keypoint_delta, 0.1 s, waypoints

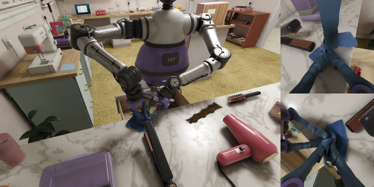R -7 470 447, 19 98 5, -64 17 -75, 2. L 20 495 453, -61 45 -65, -72 0 69, 1. Camera 694, -2 61 79, 100 3 0

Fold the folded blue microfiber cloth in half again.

R502500501490502497502499499 L510493499491508518496508509
